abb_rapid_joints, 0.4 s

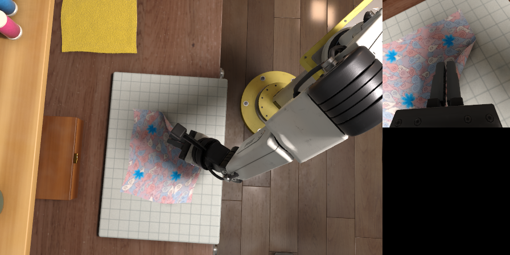R joints 1 41 124 -101 45 -20, 516 -139 74, 31 -70 -64, -92 -40 0, 2. Camera 533 -66 896, -8 -8 -99, -74 67 1
MoveAbsJ [1.1,41.2,123.6,-101.4,45.3,-19.6], vmax, fine, tool0;
g_MoveTo 2.0;

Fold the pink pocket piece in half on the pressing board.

MoveAbsJ [-3.0,50.4,102.6,-72.6,54.0,-34.0], vmax, fine, tool0;
g_MoveTo 3.0;
